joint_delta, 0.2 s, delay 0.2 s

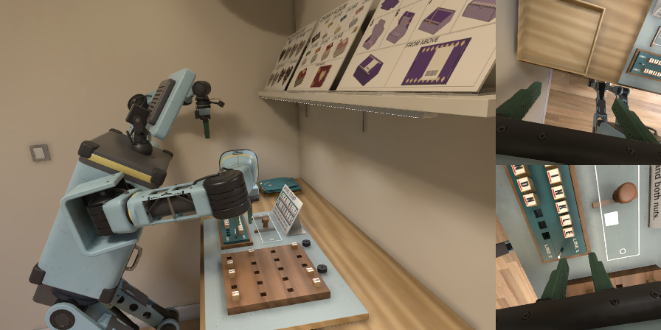R joints 131 29 -92 112 100 -89 -7, 440 -83 107, -1 1 -100, 100 -1 -1, 32. L joints 37 134 15 104 139 -97 21, 358 394 352, 0 0 -100, 0 -100 0, 110. Torso joints 367. Base. Camera 326 -1093 554, 14 96 -24, 98 -16 -8

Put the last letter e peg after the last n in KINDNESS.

R499616488458488478349500 L501501501499500499499500 B500500500
